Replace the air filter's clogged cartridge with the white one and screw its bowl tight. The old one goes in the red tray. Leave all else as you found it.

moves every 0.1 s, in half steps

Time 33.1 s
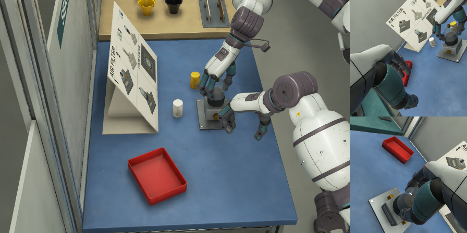C545 R541787570499600501423500436046t521524653i531590655m506591654e596726696 L554758498500600500588500453060t521483653i530402655m506402654e630755398

R500500498498444498500t500507499i499495499m500497499
R500500500496462496500t499500500i500501500m500501500
R500500500498482498500t499500500
Rt499500500i500501500m500501500
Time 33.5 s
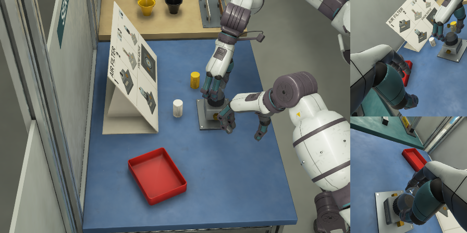C545 R541787570499600500445500416050t521522653i531591655m506592655e596732699 L553758498500600500588500453060t521483653i530402655m506402654e630755398

Ri500501500m500501500
Rt499498499i500503500m500504500
Rt499494499i500507500m500508500
Rt500494500i500506500m500506500
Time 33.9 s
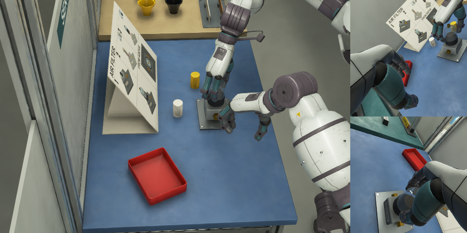C545 R541787570499600500445500416059t520518653i531596655m506598655e596732699 L554758498500600500588500453060t521483653i530402655m506402654e630755398

R500502498500508498500t501497500i499503500m500502500
R500500498500536498500t501501501i499501500
R500500498500562500500t501502500e495478486
R500498498500576502500e479506479
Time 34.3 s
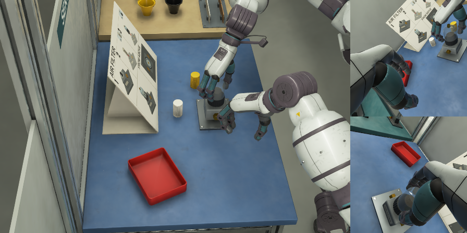C545 R541787569501600500424500435061t521517653i530598655m506599655e596729697 L554758498500600500588500453060t521483653i530402655m506402654e630755398

R498500498500586502500e458526462
R496500498500596502500
R496500496502604502500
R496498496502608502500
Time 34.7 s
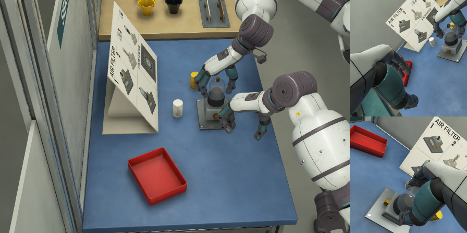C545 R540787569501600499400501496060t521517653i530598655m506598655e588729688 L553758498500600500588500453060t521483653i530402655m506402654e630755398

R498498496504614500500e440450383
R496500498504618500500e446446377
R496500500504620500500e463420370
R496498502504620500500e481406371
